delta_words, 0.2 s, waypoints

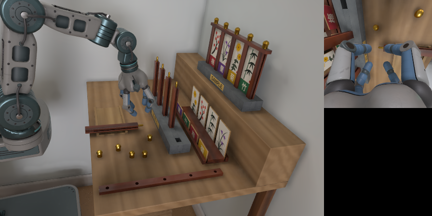R -44 479 816, 23 97 8, -85 17 50, 50, tips 0 -35 157, 35 0 157, 0 34 158, -35 0 157. Base. Camera 595, 5 50 86, 100 -9 0

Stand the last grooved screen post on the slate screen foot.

R left 15 down 13 away 2 tipnear 3 tipleft 9i500500500m500500500r500500500 B500500500
